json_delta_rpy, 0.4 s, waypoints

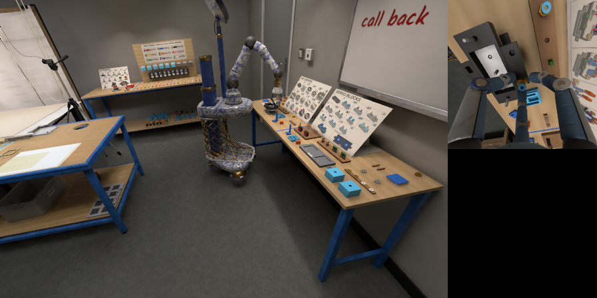R 442 18 802, 0 1 -100, 91 -41 0, 27, tips 0 -22 146, 19 11 146, -19 10 147. Base. Camera 429 -1674 1392, -25 81 -53, 97 24 -9

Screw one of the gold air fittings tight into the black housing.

{"arm": {"position": {"x": 0.0, "y": -0.9, "z": 0.6}, "rotation": {"roll": -0.3, "pitch": -0.3, "yaw": 49.4}, "thumb": {"thumb_x": 0.0, "thumb_y": 0.6, "thumb_z": 0.0}, "index": {"index_x": 0.9, "index_y": 0.1, "index_z": 0.3}, "middle": {"middle_x": -0.1, "middle_y": 0.0, "middle_z": 0.0}}, "base": {"forward": -0.1, "left": 0.2, "turn_left": 0.0}}
